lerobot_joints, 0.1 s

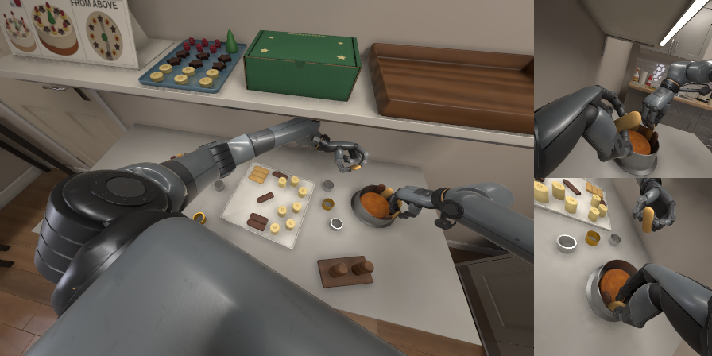R joints 58 74 -81 108 83 -38 -12, 551 -229 89, -5 -16 -99, 54 83 -16, 8, tips 17 32 123, 24 57 125, 6 57 125, -13 40 63. L joints 45 27 -40 64 123 -54 -26, 601 -47 151, -42 -75 -51, -73 61 -30, 12, tips 17 -25 108, 26 -65 109, 6 -44 71, -13 -40 63. Torso joints 737. Base. Head 30 56. Camera 112 36 659, 48 28 -83, 50 -87 0
{"right_j1.pos": 58.4, "right_j2.pos": 73.7, "right_j3.pos": -81.0, "right_j4.pos": 107.6, "right_j5.pos": 83.3, "right_j6.pos": -37.7, "right_j7.pos": -12.1, "right_grip.pos": 8, "right_thumb_x.pos": 16.7, "right_thumb_y.pos": 32.1, "right_thumb_z.pos": 123.3, "right_index_x.pos": 24.4, "right_index_y.pos": 56.7, "right_index_z.pos": 124.8, "right_middle_x.pos": 5.6, "right_middle_y.pos": 56.7, "right_middle_z.pos": 124.9, "right_ring_x.pos": -13.2, "right_ring_y.pos": 40.2, "right_ring_z.pos": 63.5, "left_j1.pos": 45.0, "left_j2.pos": 27.0, "left_j3.pos": -39.7, "left_j4.pos": 64.5, "left_j5.pos": 123.1, "left_j6.pos": -54.0, "left_j7.pos": -26.5, "left_grip.pos": 13, "left_thumb_x.pos": 17.2, "left_thumb_y.pos": -25.5, "left_thumb_z.pos": 107.7, "left_index_x.pos": 25.6, "left_index_y.pos": -64.8, "left_index_z.pos": 109.2, "left_middle_x.pos": 5.6, "left_middle_y.pos": -43.6, "left_middle_z.pos": 70.6, "left_ring_x.pos": -13.2, "left_ring_y.pos": -40.5, "left_ring_z.pos": 62.7, "t1.pos": 736.6, "forward.pos": 0.0, "left.pos": 0.0, "turn_left.pos": 0.0, "pan.pos": 30.1, "tilt.pos": 55.9}

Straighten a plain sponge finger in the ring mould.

{"right_j1.pos": 58.3, "right_j2.pos": 73.7, "right_j3.pos": -81.0, "right_j4.pos": 107.6, "right_j5.pos": 83.1, "right_j6.pos": -37.6, "right_j7.pos": -12.0, "right_grip.pos": 5, "right_thumb_x.pos": 16.9, "right_thumb_y.pos": 34.0, "right_thumb_z.pos": 122.9, "right_index_x.pos": 24.5, "right_index_y.pos": 54.9, "right_index_z.pos": 124.3, "right_middle_x.pos": 5.6, "right_middle_y.pos": 56.0, "right_middle_z.pos": 124.2, "right_ring_x.pos": -13.1, "right_ring_y.pos": 40.2, "right_ring_z.pos": 63.4, "left_j1.pos": 45.0, "left_j2.pos": 27.0, "left_j3.pos": -39.7, "left_j4.pos": 64.5, "left_j5.pos": 123.1, "left_j6.pos": -54.0, "left_j7.pos": -26.5, "left_grip.pos": 11, "left_thumb_x.pos": 17.4, "left_thumb_y.pos": -26.6, "left_thumb_z.pos": 107.3, "left_index_x.pos": 25.6, "left_index_y.pos": -63.2, "left_index_z.pos": 108.7, "left_middle_x.pos": 5.6, "left_middle_y.pos": -43.6, "left_middle_z.pos": 70.9, "left_ring_x.pos": -13.2, "left_ring_y.pos": -40.5, "left_ring_z.pos": 62.6, "t1.pos": 736.6, "forward.pos": 0.1, "left.pos": 0.0, "turn_left.pos": 0.0, "pan.pos": 30.0, "tilt.pos": 55.9}
